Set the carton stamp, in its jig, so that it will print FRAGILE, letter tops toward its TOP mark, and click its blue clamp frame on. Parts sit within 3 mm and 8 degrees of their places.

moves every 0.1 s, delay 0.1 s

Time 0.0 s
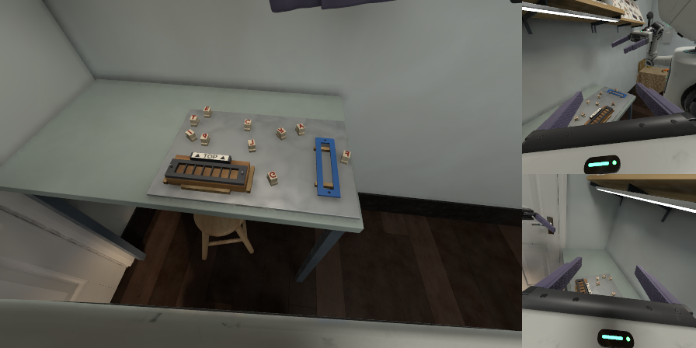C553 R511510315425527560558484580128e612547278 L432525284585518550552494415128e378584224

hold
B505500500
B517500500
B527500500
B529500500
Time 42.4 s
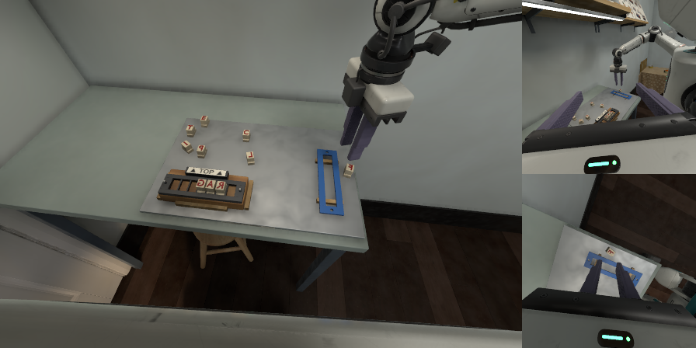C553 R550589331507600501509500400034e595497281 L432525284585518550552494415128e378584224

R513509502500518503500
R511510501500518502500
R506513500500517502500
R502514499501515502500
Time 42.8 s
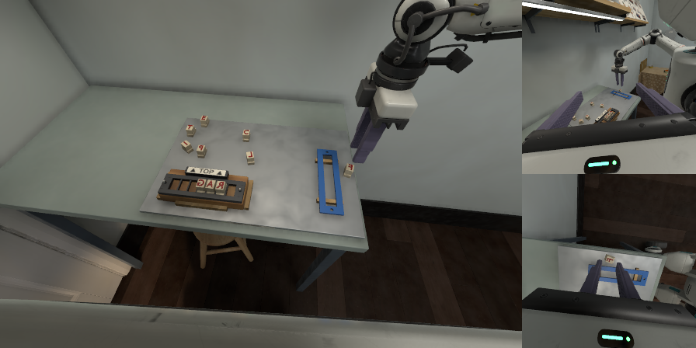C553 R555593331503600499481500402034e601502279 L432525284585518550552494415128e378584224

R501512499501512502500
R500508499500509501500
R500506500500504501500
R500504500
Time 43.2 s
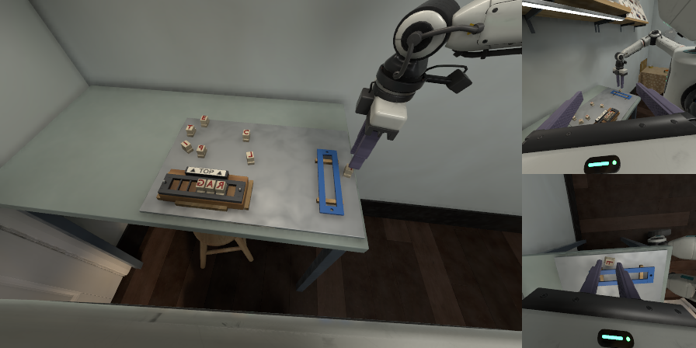C553 R555597331500600500465500406034e603503279 L432525284585518550552494415128e378584224

R500503499500500500500
hold
hold
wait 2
R500506500500501500500
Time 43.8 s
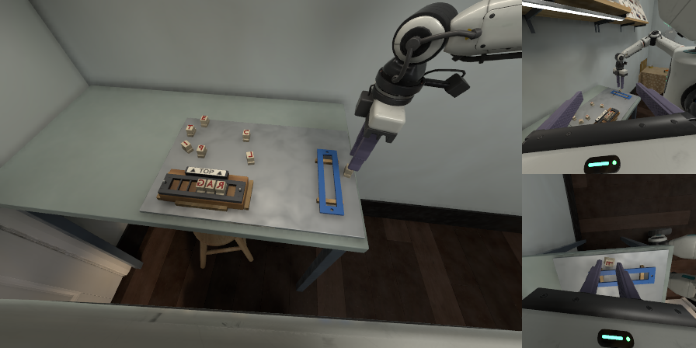C553 R555598331500600500465500406034e603504279 L432525284585518550552494415128e378584224

R500512500500503500500
R499515499500503500500
R499515499500502500500
R500512500
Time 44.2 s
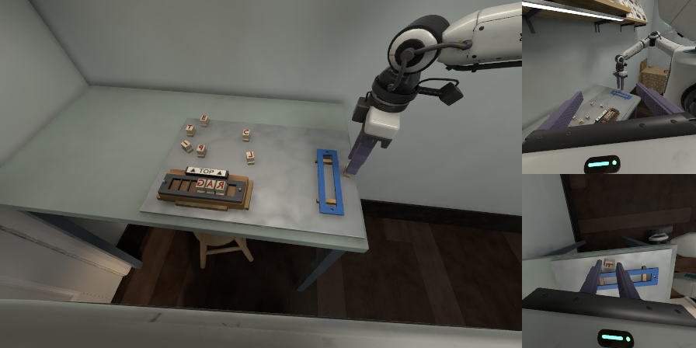C553 R555603331500600500462500407034e602506280 L432525284585518550552494415128e378584224

R500507500
R500503500
hold
hold
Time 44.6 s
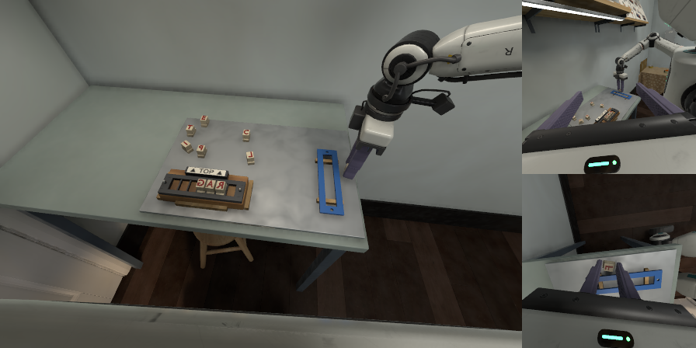C553 R555606330500600500462500408034e602507281 L432525284585518550552494415128e378584224

hold
R500500500500500500466
hold
hold
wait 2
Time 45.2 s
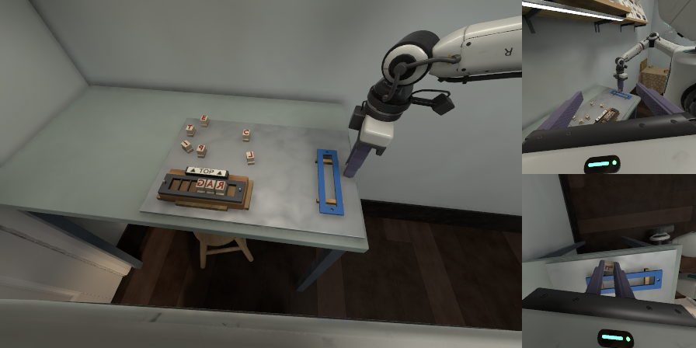C553 R555606330500600500462500408021e602507281 L432525284585518550552494415128e378584224

hold
R500494500
R500483500
R497470499501499500500
R492458498501498501500
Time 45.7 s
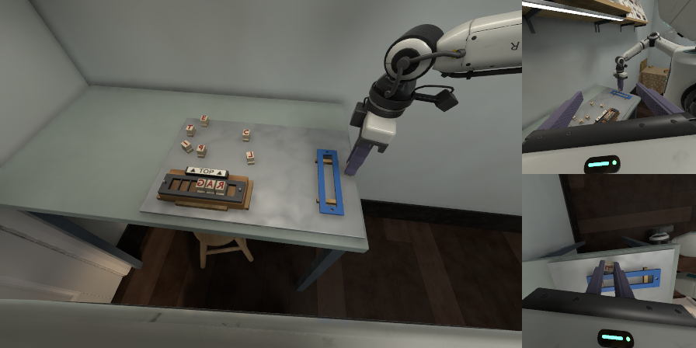C553 R555603330500600500462500408021e602506280 L432525284585518550552494415128e378584224

R481459495501497501500
R466470491501495501500
R454483488501494501500
R449493487502495502500e474488509
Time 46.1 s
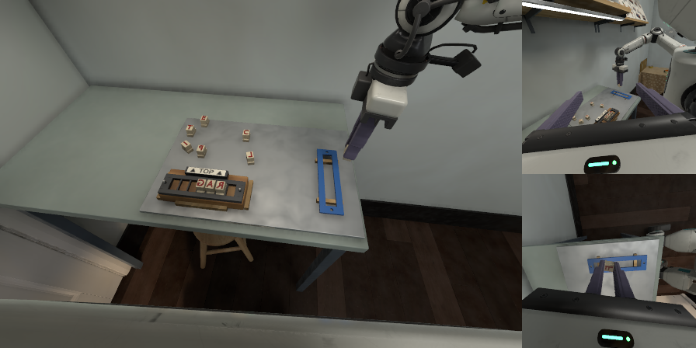C553 R546587328498600502466502406021e600499278 L432525284585518550552494415128e378584224

R447499486502495503500e471489510
R447501486502495503500e470493512
R447501486502495503500
R447501486501495503500
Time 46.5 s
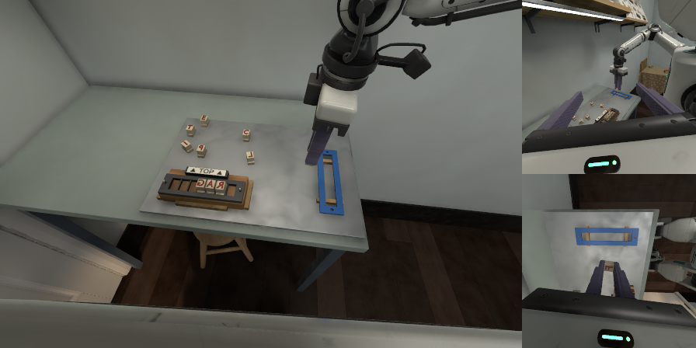C553 R524585323496600505474504404021e587494283 L432525284585518550552494415128e378584224

R447500487501495502500e459489505
R447500487502495502500e452482499
R449502487502495503500e454484496
R454506488502496503500e458491496
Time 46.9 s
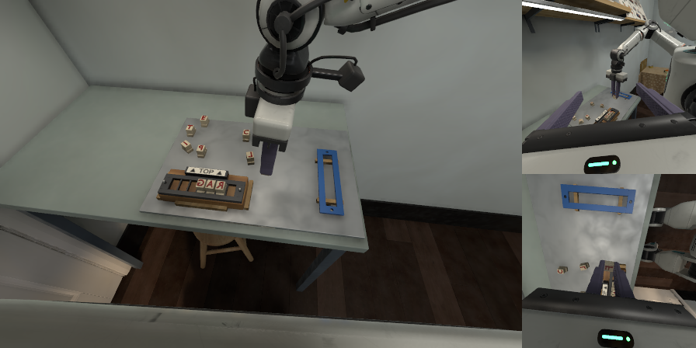C553 R500586317493600507481505402021e569489285 L432525284585518550552494415128e378584224

R465510491501497502500e466497497
R478513495501497502500e477500499
R489512498e488502500
R496508499e495501500
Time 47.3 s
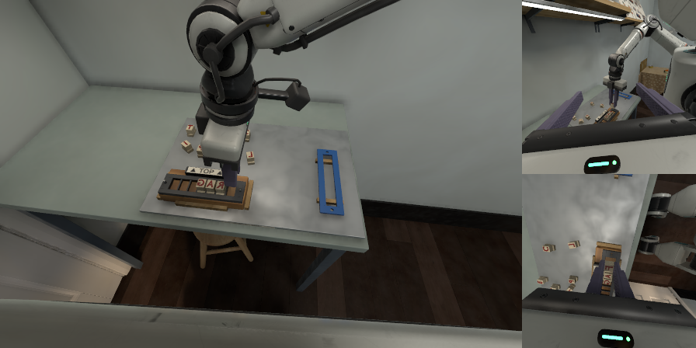C553 R484590313490599508486507401021e553487284 L432525284585518550552494415128e378584224

R499504500
hold
R501501500
hold
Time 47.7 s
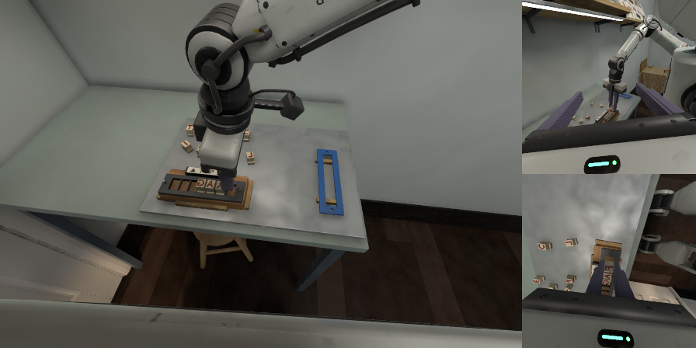C553 R483592313489599508487507401021e552488284 L432525284585518550552494415128e378584224

hold
hold
R501506500
R502512500
R501512500e494501500
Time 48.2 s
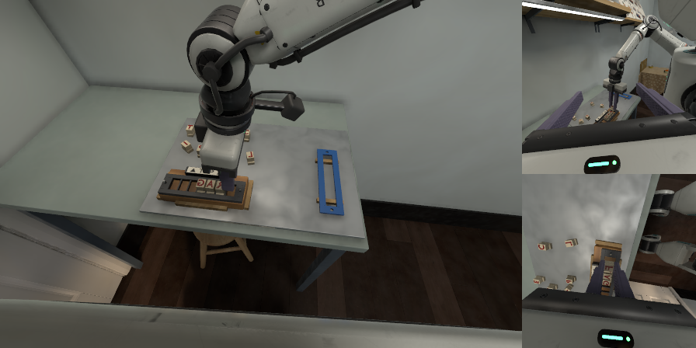C553 R483593313489599508486507401021e552488285 L432525284585518550552494415128e378584224

R500508500e494500499
R500505499e496499499
R500504498e497499499
R501502499e498499499
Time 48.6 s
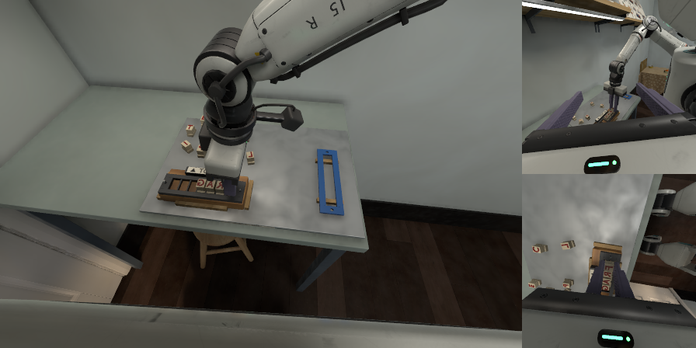C553 R484597312489599508487507401021e550488285 L432525284585518550552494415128e378584224

R502502499498500498500
R502502499496500495500
R500504499495500493500
R500505500495500493500
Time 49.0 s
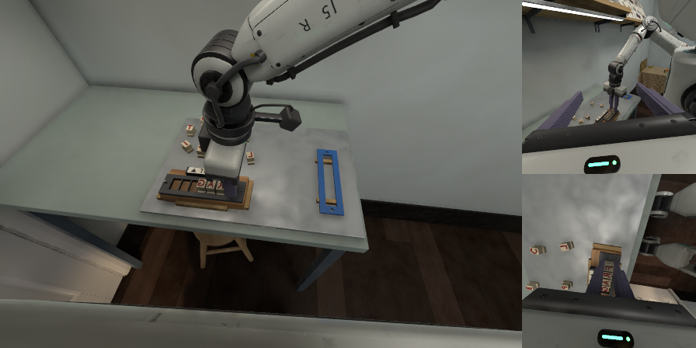C553 R484598312492599506486505401021e548490285 L432525284585518550552494415128e378584224

R499504500496500494500
R499502500498500497500
hold
hold
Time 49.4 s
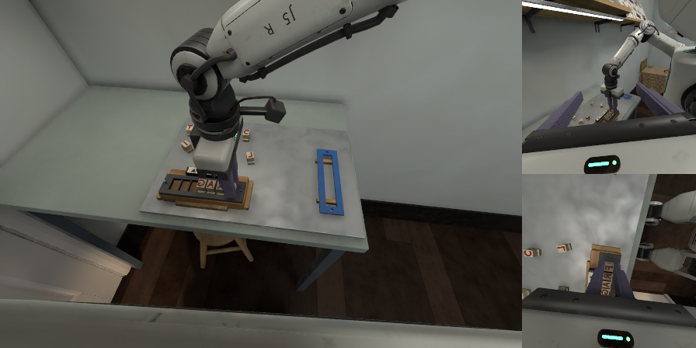C553 R484599313500600500487500401021e543494287 L432525284585518550552494415128e378584224

R500500500500500500510
R500500500499500500507
hold
hold
hold
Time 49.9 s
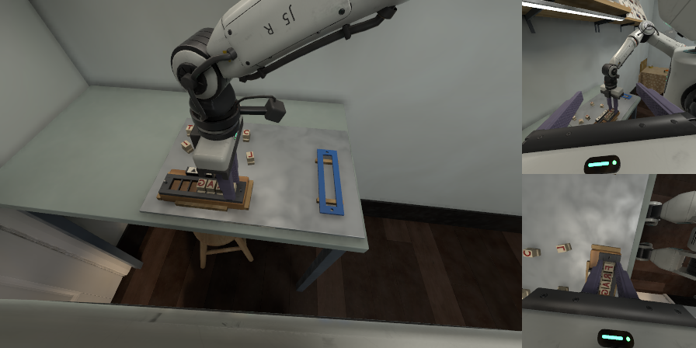C553 R484599313500600499487499401031e543494287 L432525284585518550552494415128e378584224

hold
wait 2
R500488500500499500500 L503508510499500501497
R503475501500497499500 L506517521498499503487
R515469502500492496500 L508524531497498506500
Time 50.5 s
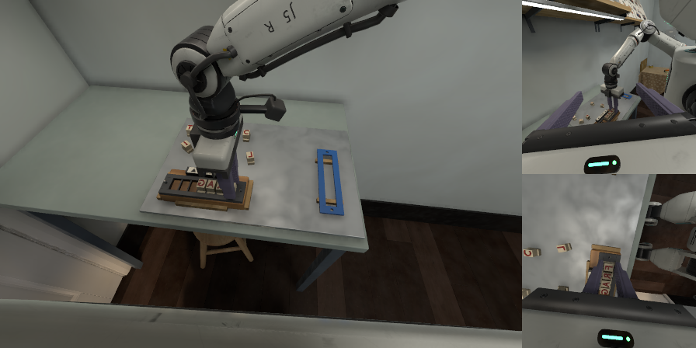C553 R484597313500600499487499401028e544493287 L432527285585519550552494415128e378584224

R528469503500487492503 L510529538496498508474
R538475504500485491500 L511531542495497510500
R543482504500485490504 L510532543494496510486
R545486503501486489500 L509533543494496510500
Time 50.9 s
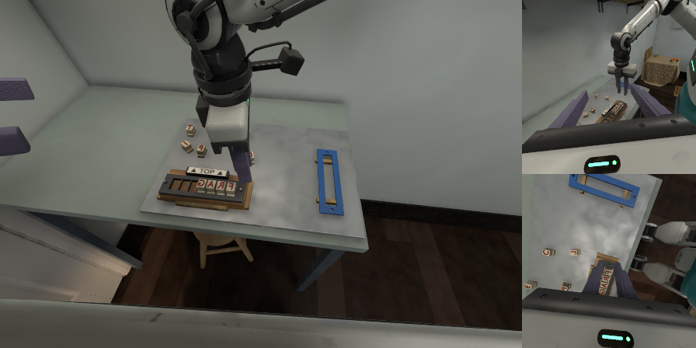C553 R495585314509600501504500400028e550487284 L437539301581531550554494416102e375579225

R544487503502486489500 L508533543494496511484e479465510
R543487503502486489500 L508533542494496511500e478457512
R542487504503486488500 L509533542495496510483
R540488504504487488500 L509533541495495509500
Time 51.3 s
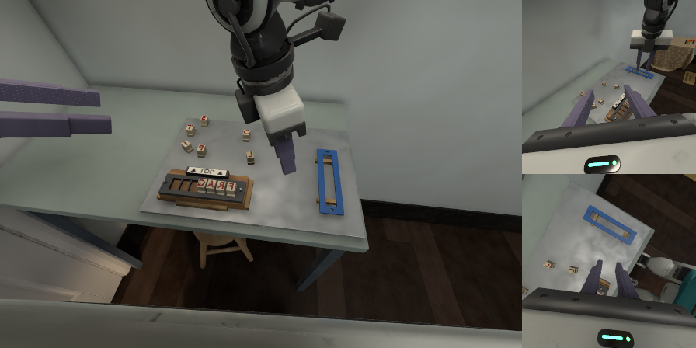C553 R514578315524597507526500403032e558481279 L441553320572548550559495419072e366564230

R537488503504487489503 L508532540495495509483
R536488502504488489500 L507531538496495508500
R534489502505489490500 L506530536496496507500e508415534
R534489503506489490500 L507533535496496506497e519435544
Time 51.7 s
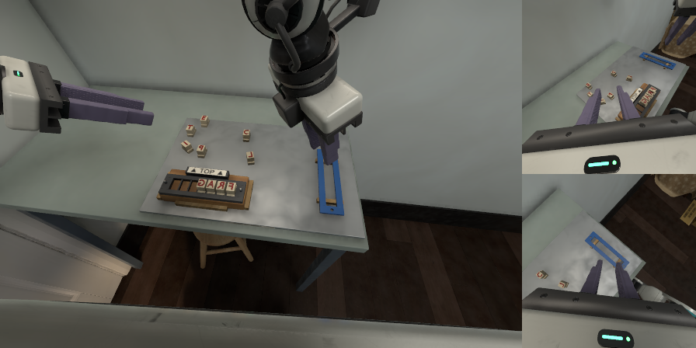C553 R531573316537591519545500411032e564476273 L445567337562561550564498423038e361532241

R535489503507489489500 L510538534497496505500
R534489502507489489500e521497490 L511540527498495504500
R531490501506490490500e529505498 L510540519499496504500
R527492502506492492500e526505498 L507534511499497503500
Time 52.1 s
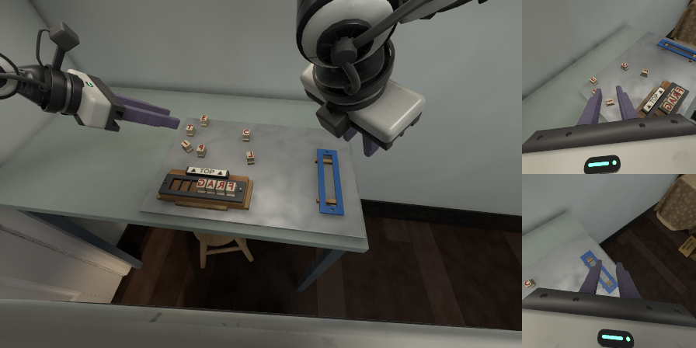C553 R546568317546581535560500420035e572472267 L449583350554568549568499427035e371510261

R521493502505494494500e521503497 L503525505
R514495500503496496500e515503498 L500516501500498500500
L500508500
L500503500
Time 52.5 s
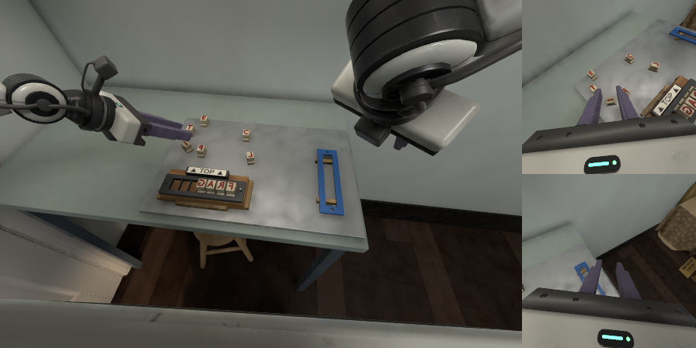C553 R555565318549574545568500426035e582474266 L451595353550570550571500429035e378507270

hold
L500501500
hold
L500501500
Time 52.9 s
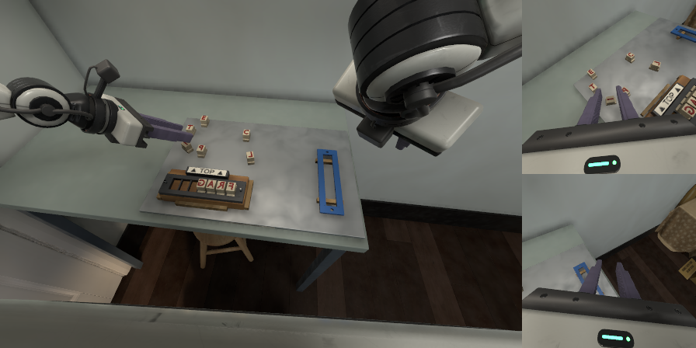C553 R556565318550574545568500426035e582474266 L451596353550570550571500430035e378506271

hold
hold
L500501500
L499506500500499500500
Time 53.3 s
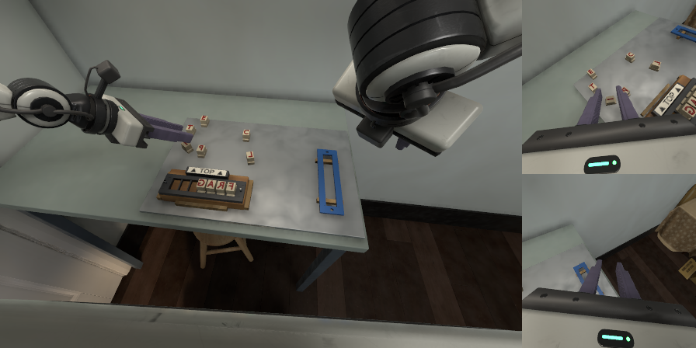C553 R556565318550574545568500426035e582474266 L451596353550570550571500430035e378506271

L498511499500498500500
L498514499
L499514500500499500500
L499512500
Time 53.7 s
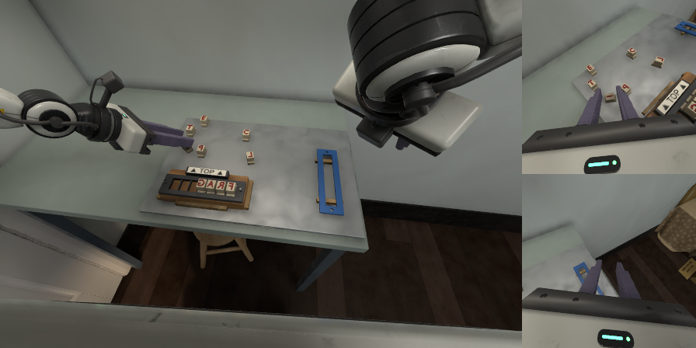C553 R556565318550574545568500426035e581474266 L450601353549570551572500431035e381504273

L500507500
L500504500
hold
hold
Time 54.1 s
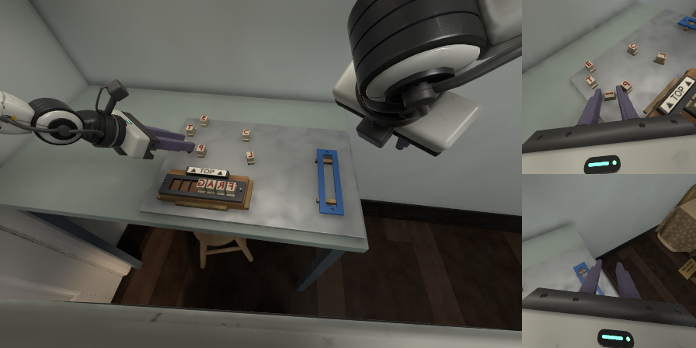C553 R556565318550574545568500426035e582474266 L450604353549570552573500431035e384504276

hold
L500499500500500500465
hold
L500500500
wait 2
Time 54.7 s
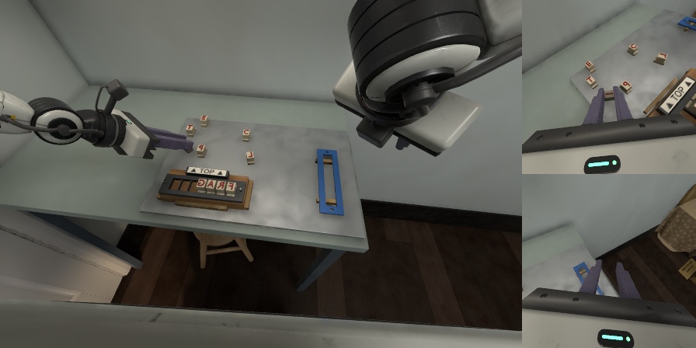C553 R556565318550574545568500426035e582474266 L450604353549570552573500431021e384504276

hold
L500495500
L500484500
L501475499500503500500
L502470498501508500500e469528473
